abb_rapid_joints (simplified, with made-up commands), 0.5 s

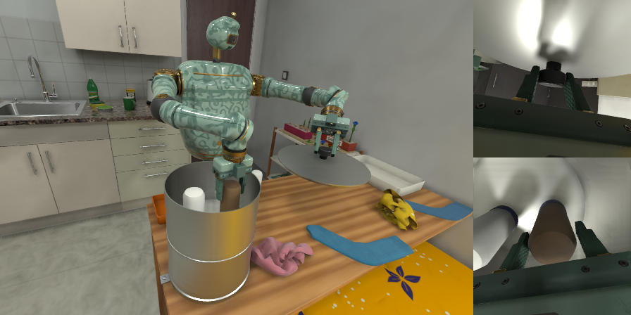R joints 82 18 -78 53 -139 112 172, 582 -172 1168, -1 0 -100, -10 100 0, 70. L joints 88 31 -79 69 110 -59 2, 659 112 1307, 50 -55 -67, 75 67 2, 39. Torso joints 538. Base. Camera 1084 -448 1554, -79 45 -42, 46 88 8
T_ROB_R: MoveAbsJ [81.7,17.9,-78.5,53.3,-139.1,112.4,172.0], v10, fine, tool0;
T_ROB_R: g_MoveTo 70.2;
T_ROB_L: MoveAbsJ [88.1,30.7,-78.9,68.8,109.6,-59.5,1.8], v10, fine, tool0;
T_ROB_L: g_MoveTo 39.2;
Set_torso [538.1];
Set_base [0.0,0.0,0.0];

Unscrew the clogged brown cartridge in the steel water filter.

T_ROB_R: MoveAbsJ [82.2,17.6,-79.4,52.8,-138.1,111.9,166.4], v10, fine, tool0;
T_ROB_R: g_MoveTo 50.7;
T_ROB_L: g_MoveTo 29.4;
